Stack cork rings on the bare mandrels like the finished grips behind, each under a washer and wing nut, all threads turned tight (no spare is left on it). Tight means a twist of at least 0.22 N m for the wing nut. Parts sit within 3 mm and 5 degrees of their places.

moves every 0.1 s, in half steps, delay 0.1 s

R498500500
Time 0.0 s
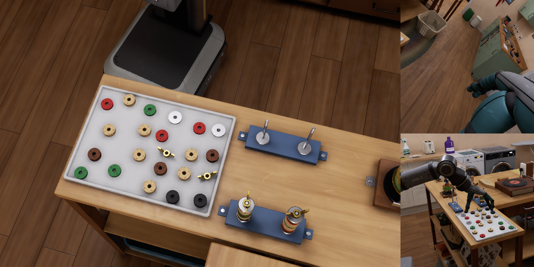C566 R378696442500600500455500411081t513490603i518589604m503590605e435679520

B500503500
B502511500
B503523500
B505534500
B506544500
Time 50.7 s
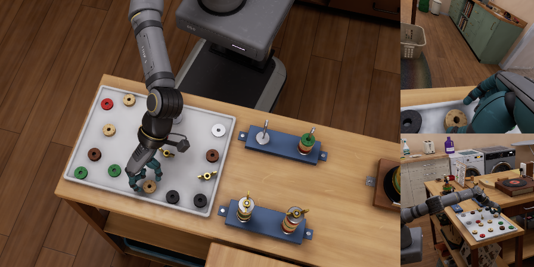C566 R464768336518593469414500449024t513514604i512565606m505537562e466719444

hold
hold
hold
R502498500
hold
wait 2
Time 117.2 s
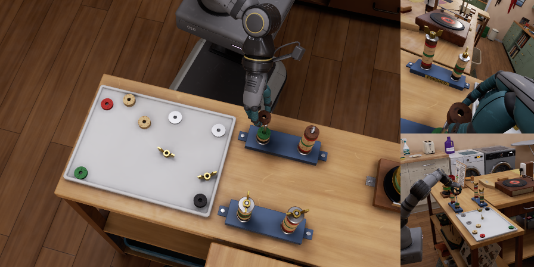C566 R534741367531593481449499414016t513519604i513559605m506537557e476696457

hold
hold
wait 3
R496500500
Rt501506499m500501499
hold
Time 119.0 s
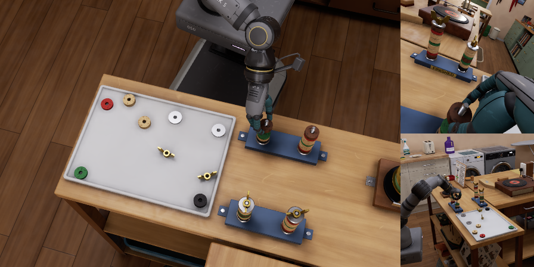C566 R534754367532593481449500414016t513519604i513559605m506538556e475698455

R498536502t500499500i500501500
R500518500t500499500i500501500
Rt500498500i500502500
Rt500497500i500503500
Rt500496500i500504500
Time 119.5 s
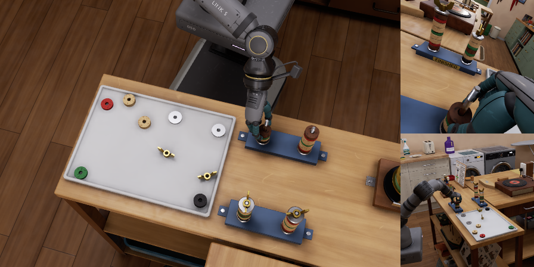C566 R534759367532593481449500414020t513517604i513562605m506538556e475699454

Rt500496500m500499502
Ri500502500m500499504
R486496502m500500505
R469494507i500501500m500500504
R445494506500504500500m500500503
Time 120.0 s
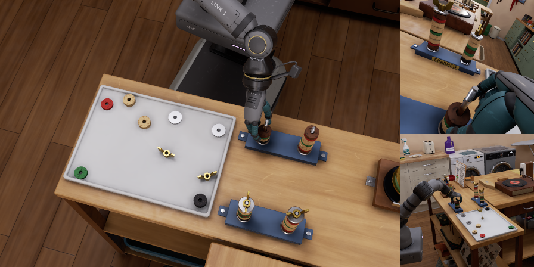C566 R530759368532593481449500414025t513513604i513565605m506537561e474699455

R425494502500510500500t500501500i500499500
R404498495500518500500i500499500
R389500487500524500500e472506533
R379502482500528500500e475508527
R377504480500530500500e477510522
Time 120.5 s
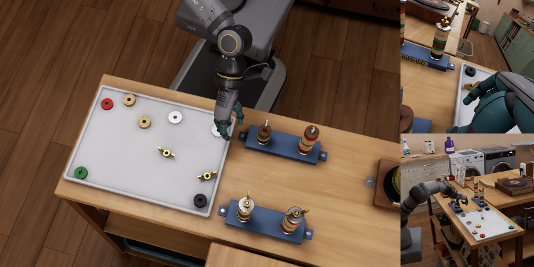C566 R510758366529593477438500422024t513514604i513564605m506537562e468699463

R380504478500532500500e484508514
R378506478500532500500e485510508
R378506476500532502500e488512503
R380508474500530502500e488516497
R380508472500530500500e489518489
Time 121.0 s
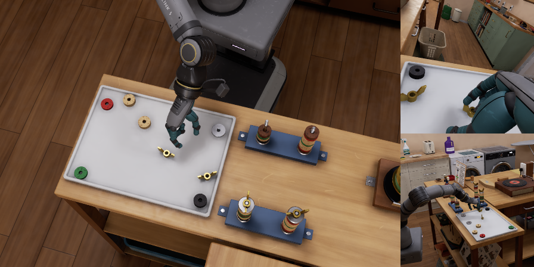C566 R480760360522593470420500441024t513514604i513564605m506537562e464702465

R380510472500532500500e490522485
R380510472500532500500e490524479
R380512472500532502500e491528475
R383510470500532502500e493532469
R381512470500532502500
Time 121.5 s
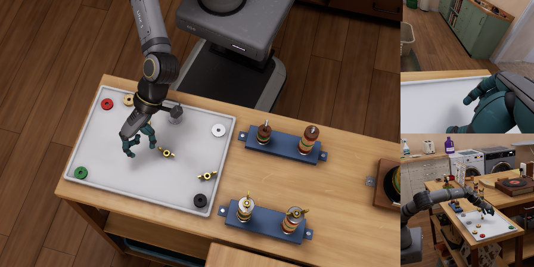C566 R455762354515593467408500460024t513514604i513564605m506537562e462708460

R383514470498532500500
R383516470498530500500
R391516471500526502500
R402516475500522502500
R424514479500514502500
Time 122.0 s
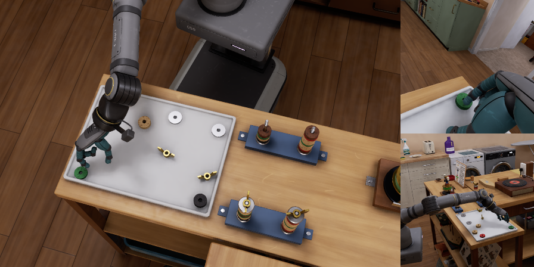C566 R428766347507593464402500482024t513514604i513564605m506537562e463718450

R443514485
R467508492
R484504498
R496500500
hold
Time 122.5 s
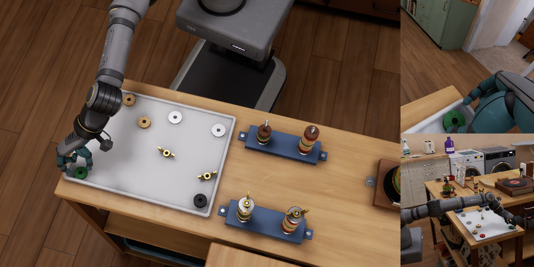C566 R422768346505593464401500484024t513514604i513564605m506537562e464722446

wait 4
R502498500
hold
hold
hold
R500514502498502498500t500503500i500497500
R500526502i500496500
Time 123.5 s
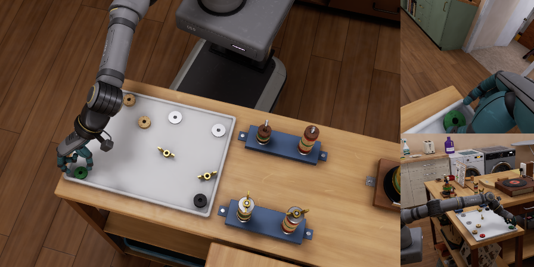C566 R422768346506593464401500484023t513515604i513564605m506537562e464722446

R500528502t500502500i500498500e492514503
R500518502
Rt500504499i500496499m500500499
Rt500501500i500498500m499500500
R500500500
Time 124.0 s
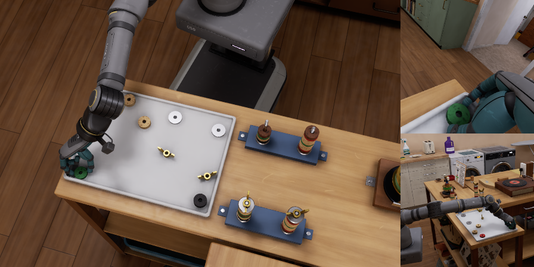C566 R422772346506593463401500485018t513518604i513560605m505537562e462724446

Rt500503500i501497500m500500499
Rm500500498
Ri500496499m500500497
Rt500504499
Rm500500498
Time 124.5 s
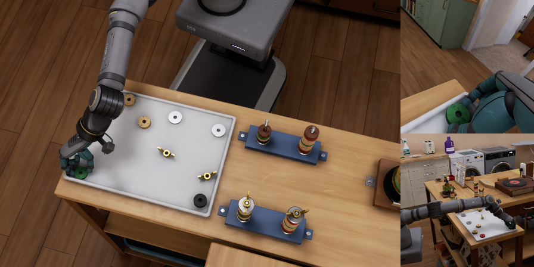C566 R422772346506593463401500485017t513518604i513559605m505537559e462724446

R498502500i500497500
Rm500500499
Rt500504500
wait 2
R506494501m500500499
R516484504t500506499i500495499
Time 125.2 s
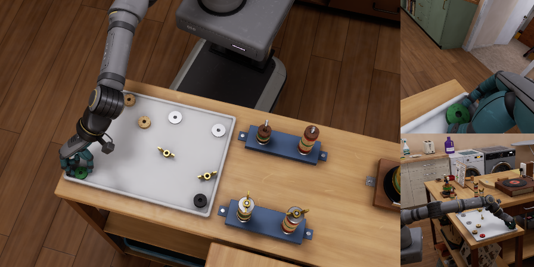C566 R422772346506593463401500485017t513518604i513559605m505536558e462724446

R535468508
R557456513t500505499i500496499
R585448518
R604448522e513442526
R616450523e517444524
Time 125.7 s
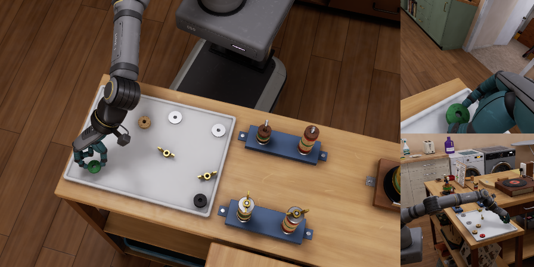C566 R437763349506593463401500485016t513519604i512559605m505536557e464714451

R620452524500496500500e520448522
R622454524500486500500e519450526
R622458526502474500500e517454530
R622460526502466498500i501494499e514460532
R624462524502464498500t500506499e513466530
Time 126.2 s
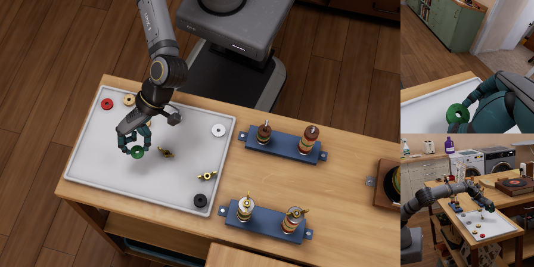C566 R464753354510593464404499472016t513519604i512559605m505536557e468703457

R624464524500462498500m500501499e513470526
R624466524500462498500e514474522
R622468524500462500500e512478515
R624470524500464500500e513484510
R624472524500464500500t501505499i501495499e514486504
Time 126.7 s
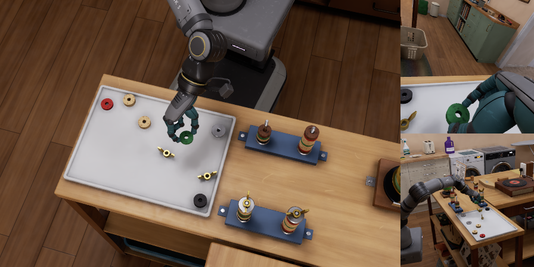C566 R496745360520593469417499443017t513519604i513559605m505537556e471697462

R624476524500464498500t501504499e514490498
R626478524502464498500m500500501e515492492
R624482524502464498500i500496499e518494486
R614488523500470500500e520496482
R598494519500476500500
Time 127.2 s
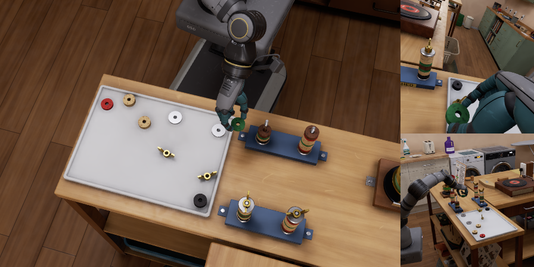C566 R522741365527593475434500425017t513519604i513559605m505537557e475695460

R577498515500486498500
R553502510500492498500
R527502507
R510502503
hold
